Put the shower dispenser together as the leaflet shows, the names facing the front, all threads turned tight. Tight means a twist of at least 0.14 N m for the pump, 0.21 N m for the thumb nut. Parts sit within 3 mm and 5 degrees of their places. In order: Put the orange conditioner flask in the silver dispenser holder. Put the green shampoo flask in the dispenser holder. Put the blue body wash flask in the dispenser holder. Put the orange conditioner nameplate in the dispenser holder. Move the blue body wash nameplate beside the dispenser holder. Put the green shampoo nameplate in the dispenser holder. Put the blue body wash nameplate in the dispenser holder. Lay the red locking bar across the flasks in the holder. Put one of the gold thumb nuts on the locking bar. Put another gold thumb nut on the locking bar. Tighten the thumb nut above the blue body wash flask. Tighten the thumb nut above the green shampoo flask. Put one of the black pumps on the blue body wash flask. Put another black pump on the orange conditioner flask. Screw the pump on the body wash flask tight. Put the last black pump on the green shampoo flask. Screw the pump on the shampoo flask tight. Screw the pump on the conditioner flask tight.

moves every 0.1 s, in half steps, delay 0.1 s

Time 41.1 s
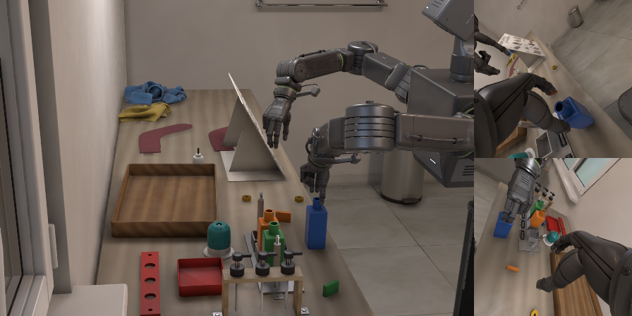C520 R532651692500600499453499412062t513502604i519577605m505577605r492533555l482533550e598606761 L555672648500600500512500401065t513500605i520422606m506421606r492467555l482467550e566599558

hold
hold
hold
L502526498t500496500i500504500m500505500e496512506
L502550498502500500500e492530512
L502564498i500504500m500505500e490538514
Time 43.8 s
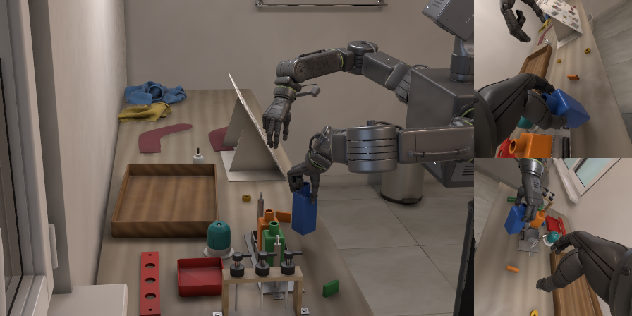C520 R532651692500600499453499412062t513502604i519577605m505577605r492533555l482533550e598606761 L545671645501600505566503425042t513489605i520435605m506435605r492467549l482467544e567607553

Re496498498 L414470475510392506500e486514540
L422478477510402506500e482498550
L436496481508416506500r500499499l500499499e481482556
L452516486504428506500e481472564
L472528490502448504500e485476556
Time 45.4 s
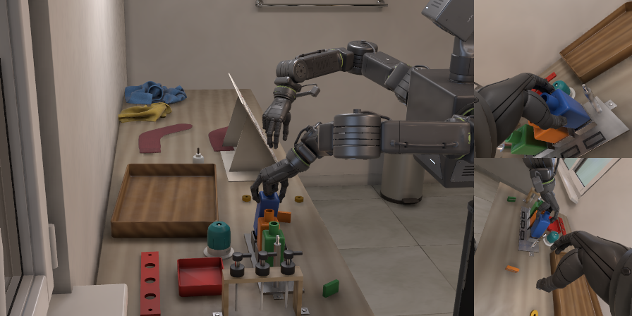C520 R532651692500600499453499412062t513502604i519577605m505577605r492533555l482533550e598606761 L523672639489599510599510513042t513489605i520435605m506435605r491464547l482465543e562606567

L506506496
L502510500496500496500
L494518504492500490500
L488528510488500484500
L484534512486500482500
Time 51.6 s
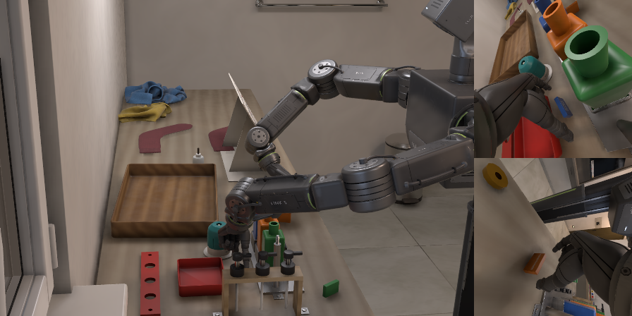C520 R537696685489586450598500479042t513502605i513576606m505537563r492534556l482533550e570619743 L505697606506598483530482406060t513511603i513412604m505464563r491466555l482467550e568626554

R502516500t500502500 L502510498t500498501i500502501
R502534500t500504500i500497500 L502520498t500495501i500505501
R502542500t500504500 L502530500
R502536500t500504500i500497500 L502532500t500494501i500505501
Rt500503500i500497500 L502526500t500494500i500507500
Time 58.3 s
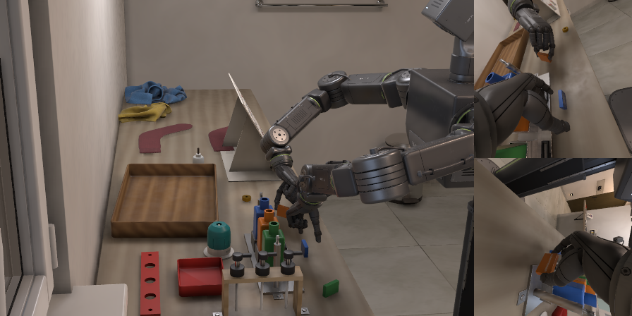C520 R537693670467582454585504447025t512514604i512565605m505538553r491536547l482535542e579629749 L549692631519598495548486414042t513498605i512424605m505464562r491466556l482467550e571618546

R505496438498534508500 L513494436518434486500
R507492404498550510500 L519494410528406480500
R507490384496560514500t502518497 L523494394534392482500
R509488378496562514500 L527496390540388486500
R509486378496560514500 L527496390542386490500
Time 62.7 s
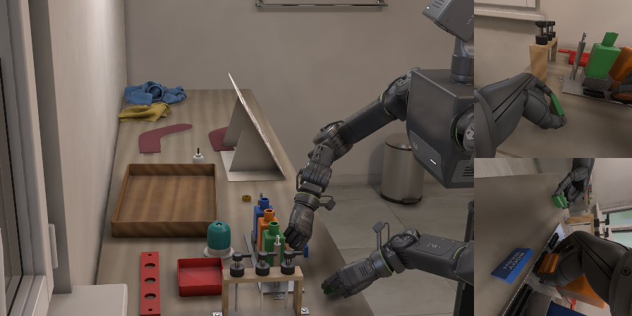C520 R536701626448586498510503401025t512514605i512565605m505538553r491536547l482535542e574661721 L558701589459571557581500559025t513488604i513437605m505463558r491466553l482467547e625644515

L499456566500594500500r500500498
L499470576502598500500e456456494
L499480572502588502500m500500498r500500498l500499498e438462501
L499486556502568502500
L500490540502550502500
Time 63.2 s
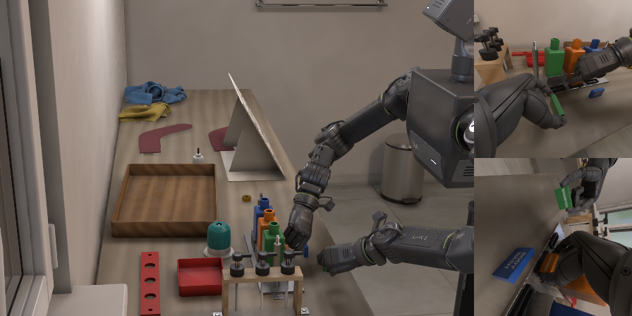C520 R536702626449586496510501401025t512514605i512565605m505538553r491536547l482535542e575661722 L559694601497571570600500505025t513488604i512437605m505463555r491467550l482466545e621635513

L500494524m500499498r500499498l500499499
hold
L502498506500506500500
hold
hold
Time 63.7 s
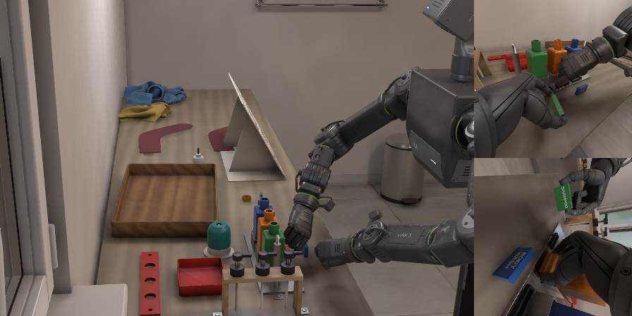C520 R536702626449586496510501401025t512514605i512565605m505538553r491536547l482535542e575661722 L559693605509570571599500488026t513488604i512437605m505462553r492466548l481465543e614631514

hold
Rt500509499i501491499
Rt500499500i500499500 Lr500499499
Ri500501500
Rt500499500i500501500
Rt500498500i500502500
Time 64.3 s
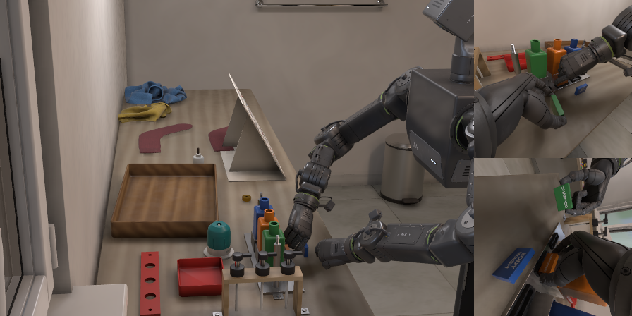C520 R536702626449586496510501401028t512512605i512567605m505538553r491536547l482535542e575661722 L559693605509570570599500487026t513488604i512437605m505462553r492465547l481465543e613631514

Rt500497500i500502500
Rt500492500i500508500m500499504r500499503l500500501
R502494502i500506500m500498506l500499504 L502500506500504500500
R504464506m500499506r500498504l500499503 L502502526500526500500
R506430514i501501500m500500505r500499505l501499505 L502506548500550500500
R514410542500502498500m500500504 L499508562500566500500
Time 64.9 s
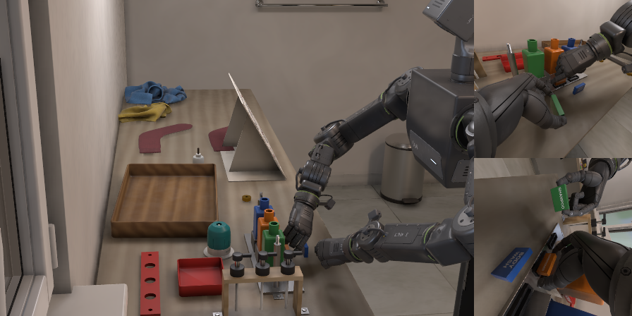C520 R536699626449586496510502401038t512504605i512574605m505536559r492534551l482534546e575661722 L560694607514570570598500481026t513488604i512437605m505462553r492465547l481465543e612630514

R519406574500506494500r500500503l501499503 L497512562498572500500
R525414602500518484500r500500502 L498520550498568500500
R527420618500530474500l500500501 L500526540496560502500
R519424626498540464500 L500532526498546502500
R507426628496544460500 L500534514498532500500
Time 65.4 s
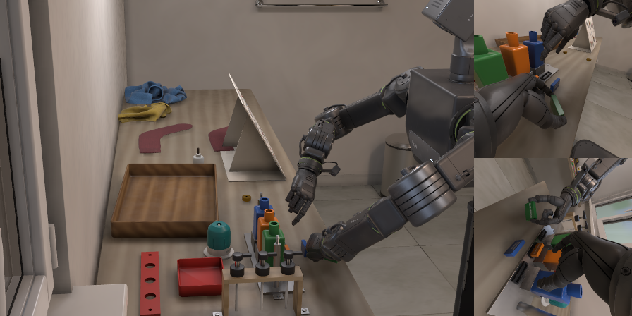C520 R540682643456590500500501400039t512503605i513574605m505536562r492534555l482533550e576651734 L560697617543570557580500440026t513488604i512437605m505462553r492465547l481465543e586619527

R491422626494546458500 L502532506
R479420624492546458500 L502528502
R473416624490546460500
R469416624488544460500
R469416624486540466500 L502502500500500502500
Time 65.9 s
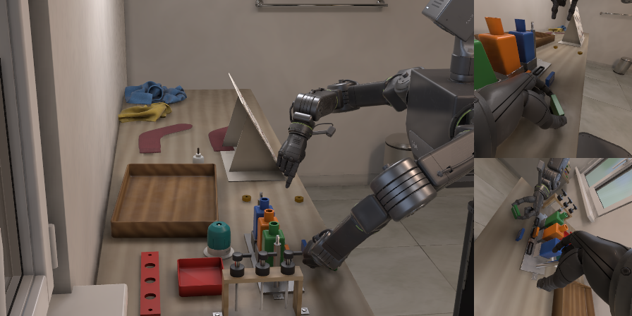C520 R538667668484599505470500405039t512503605i513574605m505536562r492534555l482533550e585635751 L560703619549570552573500432026t513488604i512437605m505462553r492465547l481465543e579620534

R469420622488534472500
R473428610492522482500
R477438594
R485460562
R494478532
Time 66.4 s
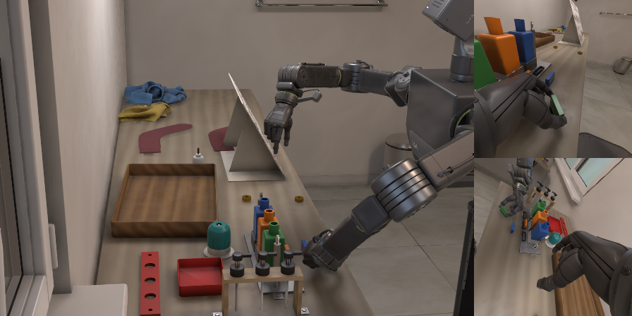C520 R533653690500600500453500412039t512503605i513574605m505536562r492534555l482533550e596621760 L560703619548571552573500432026t513488604i512437605m505462553r492465547l481465543e579620534

hold
hold
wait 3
L502500498
R502500496 L502500496
hold
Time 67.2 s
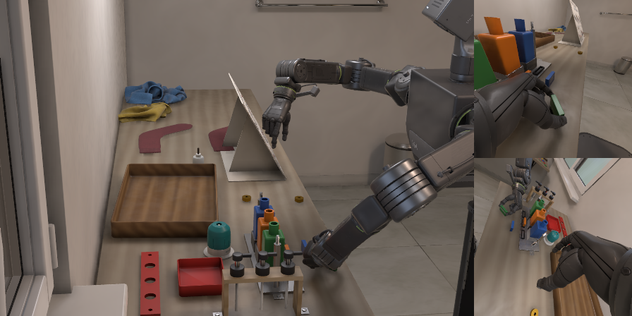C520 R532651693500600500453500412039t512503605i513574605m505536562r492534555l482533550e597619760 L560703619548571552573500432026t513488604i512437605m505462553r492465547l481465543e579620534

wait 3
Lt501491499i501509499
Lt499500500i500501500
Lt500501500i500499500
Lt500501500i500499500
Lt500502500i500498500
Lt500503500i500498500
Lt500507500i500491500m500501503r500500502l500501502
L502494500t500507500i500489500m500501506r500501503l500501503
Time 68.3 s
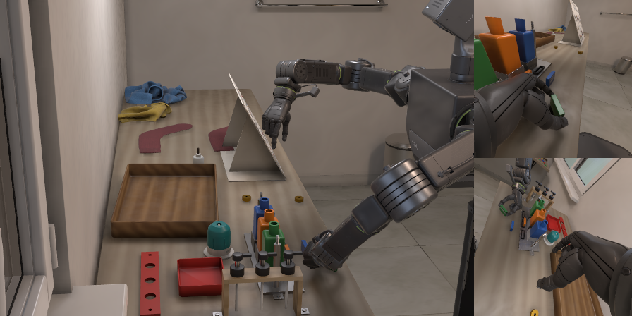C520 R532651692500600500453500412039t512503605i513574605m505536562r492534555l482533550e597620760 L560703618548571552573500432031t513492605i512434605m505462553r492465547l481465543e579620534

L504474498506496504500m500501506r500501506l501502504
L506454498514490510500m500500505l500500503
L514448498526478524500m500500504l501501503
L522454498538468538500r500500502
R504498498 L530466494544462548500r500500502l501501502e679644422
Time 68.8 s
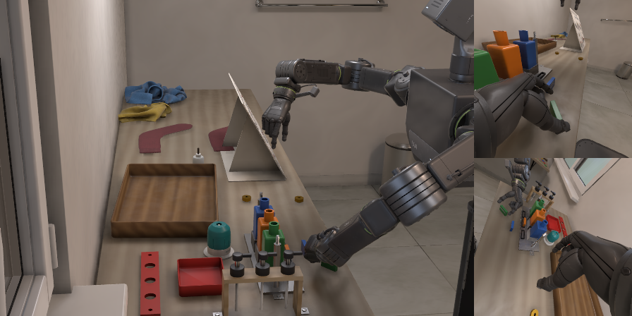C520 R532651692501600500453500412039t512503605i513574605m505536562r492534555l482533550e597620760 L561698619542570558576508435042t513499605i512423605m505464561r492466553l482466548e585622529

L532478486542460552500t499499500e690648450
L534486484538460552500r500500501l500500501e686636480
L536492486535460556500e680624508
L542496490533456564500e672614530
L540496492521454564500
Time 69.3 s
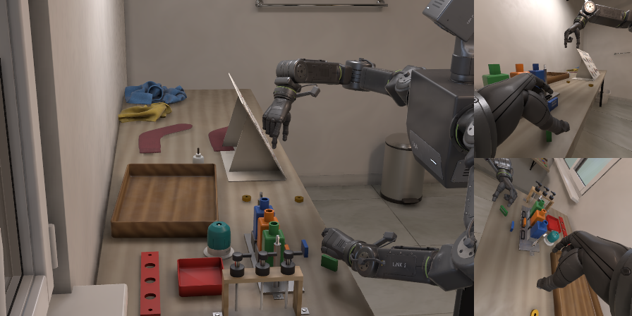C520 R532651692500600500453500412039t512503605i513574605m505536562r492534555l482533550e597620760 L566692619503558582579549462042t512498605i512423605m505464562r492466555l482467550e619648519

L520494496486454538500
L498488506450460510500
L486486510420468487500
L484490506402474479500e616618683
L480498498388478483500e542606682
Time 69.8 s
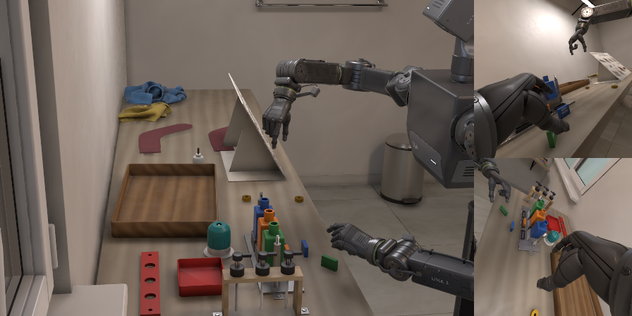C520 R532651692500600500453501412039t512503605i513574605m505536562r492534555l482533550e597620760 L567691621469564570572564474042t512498605i512423605m505464562r492466555l482467550e649668532

L474504496380482489500
L474508500378490497500
L480510504382498503500
L490512506394506509500e429532583
L498514506408512513500e469522582
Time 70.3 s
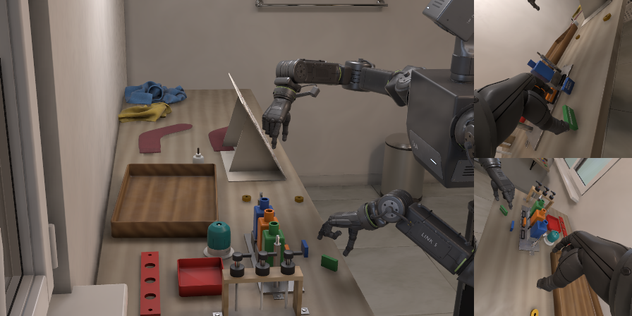C520 R532651692500600500453501412039t512503605i513574605m505536562r492534555l482533550e596620760 L562693620469595501579526444042t512498605i512423605m505464562r492466555l482467550e647685562

L502518504430514511500e503514572
L504520502450512510500e514508550
L504516502e510502524
L502510500486504504500e504500508
hold
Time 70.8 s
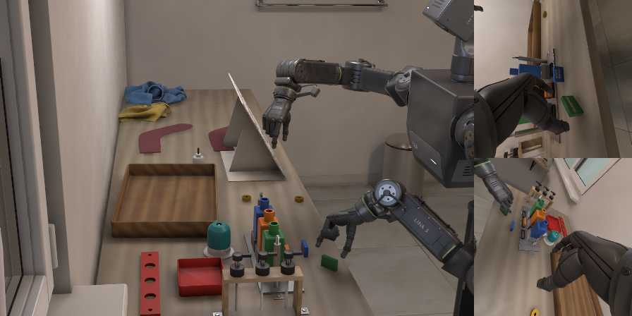C520 R532651692500600500453500412039t512503605i513574605m505536562r492534555l482533550e597620760 L561696620461583460573501432042t512498605i512423605m505464562r492466555l482467550e645688574

L502502498498500500500
hold
hold
hold
L502516498t500496500i500504500
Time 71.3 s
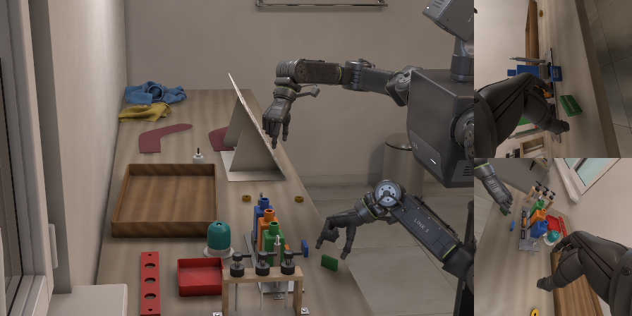C520 R532651692500600500453500412039t512503605i513574605m505536562r492534555l482533550e597620760 L561697620461582458573500432042t512498605i512423605m505464562r492466555l482467550e645688575

L502532496502498500500
L502538496t500496500i500504500
L502534496t500497500i500504500
L502520498500498500500t500497500i500504500
Lt500497500i500504500
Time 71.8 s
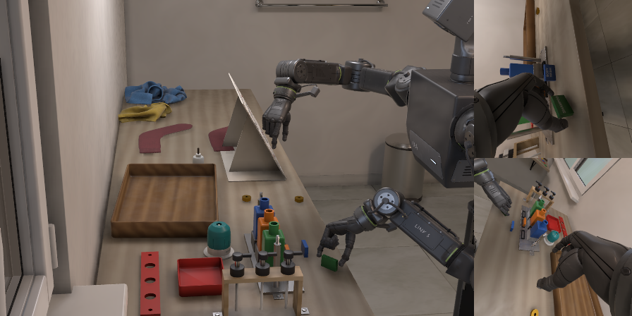C520 R532651692500600500453500412039t512503605i513574605m505536562r492534555l482533550e597620760 L561702619461582458574500432034t512493605i512429605m505464562r492466555l482467550e647687573

Lt500496500i500505500
Lt500496500i500505500
Lt500496500i500505500
Lt500496500i500505500
Lt501495499i501506499
Lt501489499i501512498m500500498r500500498l500500498
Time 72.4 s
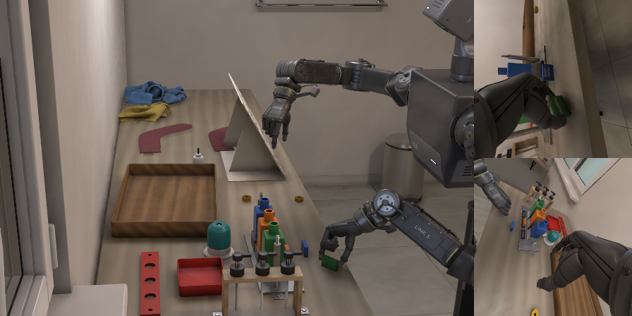C520 R532651692500600500453500412039t512503605i513574605m505536562r492534555l482533550e597620760 L561703619462582458574500433027t512489605i512435606m505464562r492466555l482467550e647687573

L500496498t501483497i502516496m500500497l501500498
L500488498500502502500r500500497l501500498
L492466494494516502500t501482497i502517497m500500497l501500498e490502502
L482444488488532504500r500500498e472502490
L458438478482550506500m500500497r500500498l500500498
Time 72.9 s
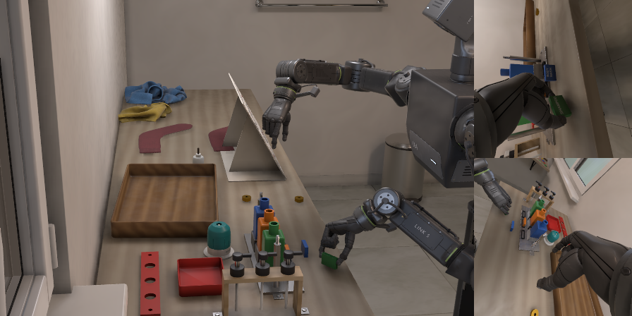C520 R532651692500600500453500412039t512503605i513574605m505536562r492534555l482533550e597620760 L561700619460581458571499430025t512488604i513437605m505464558r492466552l483467547e647687573

L436444467480562510500
L424462459480566512500i502517496m500500497r500500498l500500498
L422476457480564512500
L428492461484558512500m500500498r500500498l500499498
L438504465486552512500
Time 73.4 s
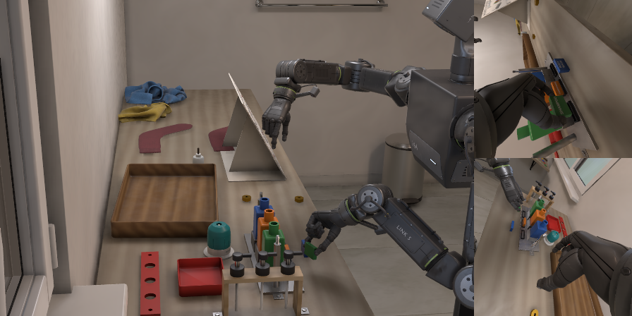C520 R532651692500600500453500412039t512503605i513574605m505536562r492534555l482533550e597620760 L547692613439573468538491408025t512488604i513437605m505464554r492466549l482467545e632685559

L454518472490544512500
L470528478492536510500m500499499r500499499l500499499
L484530488
L494528494498512504500
L500518498
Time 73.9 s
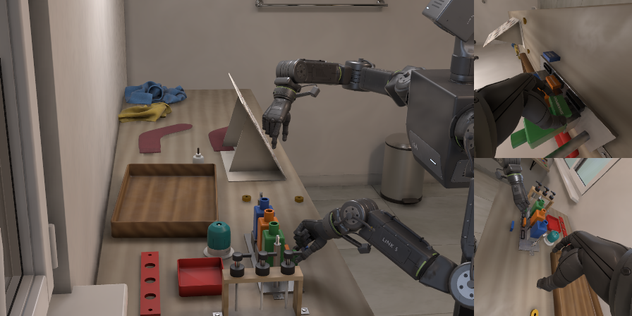C520 R532651692500600500453500412039t512503605i513574605m505536562r492534555l482533550e597620760 L539695609428567480514486402025t512488604i513437605m505463553r492466548l482466543e624677545

Lt502482497r499499499
hold
hold
hold
L502502500
L502504500502498502500
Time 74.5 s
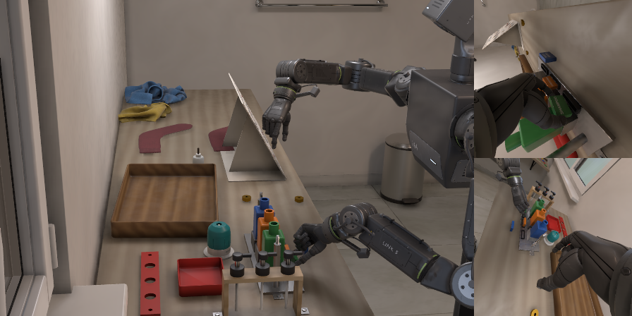C520 R532651692500600500453500412039t512503605i513574605m505536562r492534555l482533550e597620760 L539697609427566482512486402025t513488604i513437605m505463553r491465547l482465543e625677544

L502508500
L502508500
L502508500
L504506500
L504504502502500496500
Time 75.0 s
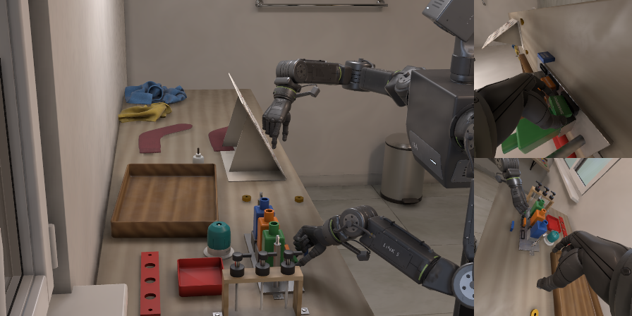C520 R532651692500600500453500412039t512503605i513574605m505536562r492534555l482533550e597620760 L539699609427566482513487402025t513488604i513437605m505463553r491465547l482465543e626677545

L504502504502498490500
L498502504504496478500
L494500500506496468500
L492500496512496468500
L494502494518498474500
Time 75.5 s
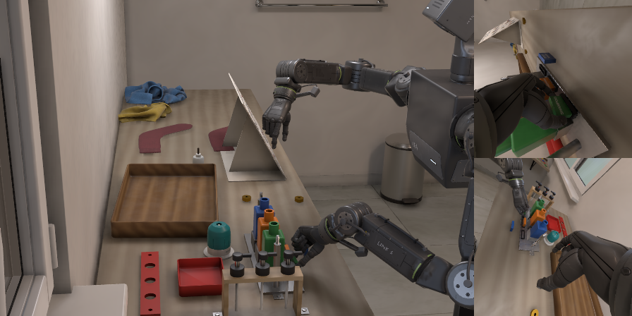C520 R532651692500600500453500412039t512503605i513574605m505536562r492534555l482533550e597620760 L539700610436574482513488402026t513488604i513437605m505463553r491465547l482465543e623677546

L496504494522498484500
L498506492520500494500
L500506492516500498500
L502506494512500500500
hold
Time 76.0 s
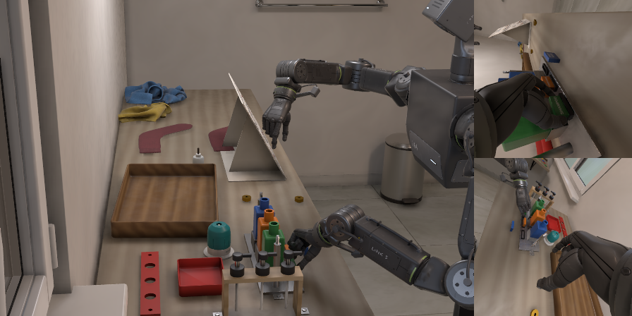C520 R532651692500600500453500412039t512503605i513574605m505536562r492534555l482533550e597620760 L538701609443581492513499401026t513488604i513437605m505463553r491465547l482465543e621676544

L502504496
hold
hold
hold
R510518470504492508500t501499500i500502500 Lt502491499i501509499
R521538440508484516500 Lt500501500i500501500
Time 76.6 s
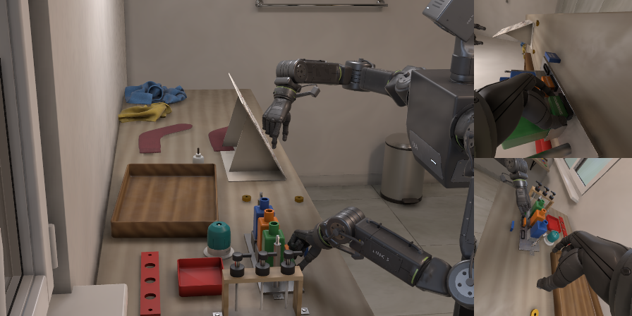C520 R532651692500600500453500412039t512503605i513575605m505536562r492534555l482533550e597620760 L538701609443582494513502401025t512488604i513437605m505463553r491465547l482465543e622675543

R531558410510474524500 Li500499500
R537568396512470528500t500499500e464542478 Lt500501500i500499500
R539572386510468532500 Lt500502500i500498500
R541574384510466534500 Lt500503500i500498500
R541576384508466534500 Lt500508500i500491500m500501503r500500502l500500502
